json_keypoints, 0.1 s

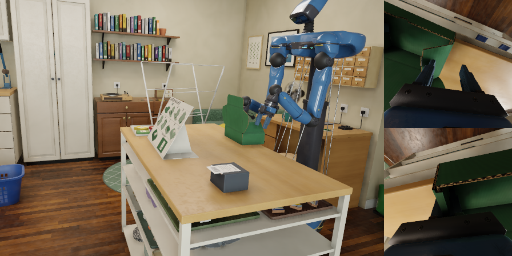R 454 -103 849, 24 -1 -97, 4 100 0, 13. L 435 144 956, 31 -7 -95, -12 99 -11, 60. Base. Camera 1487 1576 1309, -38 -90 -22, -93 38 5
{"right": {"points": [424.7, -102.4, 965.8, 453.4, -119.8, 849.4, 454.7, -86.8, 849.5]}, "left": {"points": [398.3, 152.5, 1069.7, 430.5, 183.5, 951.4, 439.9, 104.8, 960.2]}, "base": [0.0, 0.0, 0.000]}

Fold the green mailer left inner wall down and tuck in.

{"right": {"points": [424.6, -103.2, 957.6, 453.1, -115.2, 841.0, 453.8, -91.9, 841.1]}, "left": {"points": [403.8, 134.1, 1058.4, 443.5, 172.8, 944.8, 445.0, 92.9, 946.2]}, "base": [0.0, -0.1, 0.000]}
